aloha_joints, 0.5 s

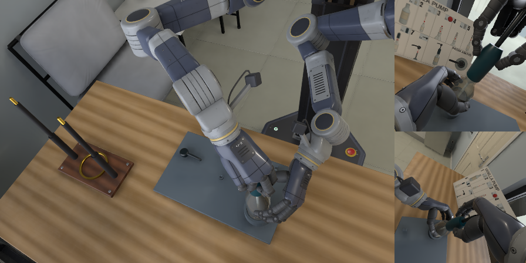R joints 28 93 -77 80 100 -67 -14, 530 -15 226, -1 0 -100, 41 91 0, 28, tips 14 26 124, 24 67 126, 6 69 125, -10 40 60, -21 39 54. L joints -89 58 105 107 4 -44 2, 532 -12 104, 46 -73 -50, -85 -53 0, 52, tips 15 -12 124, 21 -78 126, 4 -79 125, -12 -78 121, -28 -76 109. Torso joints 554. Base. Camera 773 108 842, -40 -39 -83, -46 87 -19
[-1.548, 1.015, 1.831, 1.869, 0.066, -0.772, 0.032, 0.54, 0.015, -0.012, 0.124, 0.021, -0.078, 0.126, 0.004, -0.079, 0.125, -0.012, -0.078, 0.121, -0.028, -0.076, 0.109, 0.489, 1.630, -1.352, 1.404, 1.743, -1.171, -0.242, 0.29, 0.014, 0.026, 0.124, 0.024, 0.067, 0.126, 0.006, 0.069, 0.125, -0.010, 0.040, 0.060, -0.021, 0.039, 0.054, 0.554, 0.000, 0.000, 0.000]

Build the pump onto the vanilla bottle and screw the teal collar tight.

[-1.544, 1.022, 1.827, 1.872, 0.055, -0.777, 0.035, 0.38, 0.016, -0.029, 0.122, 0.020, -0.070, 0.125, 0.004, -0.074, 0.124, -0.012, -0.075, 0.121, -0.028, -0.076, 0.109, 0.397, 1.791, -1.486, 1.620, 1.242, -1.307, 1.067, 0.14, 0.016, 0.031, 0.123, 0.023, 0.065, 0.124, 0.006, 0.066, 0.124, -0.010, 0.042, 0.058, -0.021, 0.041, 0.053, 0.552, 0.000, 0.000, 0.000]
